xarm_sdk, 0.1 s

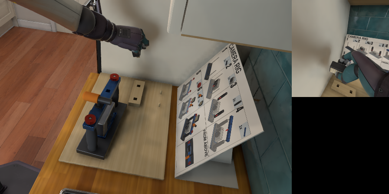R 520 424 217, 2 61 -79, 94 25 22, 18, tips 15 29 124, 24 62 126, 5 63 125, -10 43 56, -22 42 51. Camera 753 -267 643, -18 72 -68, 94 33 10
arm.set_servo_cartesian([520.3, 423.7, 216.9, 164.5, -34.5, 114.1])
arm.set_gripper_position(161)
arm.move_thumb(14.8, 29.4, 124.1)
arm.move_index(24.0, 62.3, 125.7)
arm.move_middle(5.4, 62.7, 125.4)
arm.move_ring(-10.1, 43.4, 55.8)
arm.move_little(-21.9, 41.8, 50.5)

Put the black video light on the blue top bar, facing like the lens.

arm.set_servo_cartesian([518.3, 386.3, 260.2, 164.4, -40.4, 113.3])
arm.set_gripper_position(32)
arm.move_thumb(18.7, 58.0, 113.1)
arm.move_index(21.6, 47.4, 120.6)
arm.move_middle(5.2, 49.5, 119.6)
arm.move_ring(-10.3, 43.7, 55.6)
arm.move_little(-21.5, 41.8, 50.5)
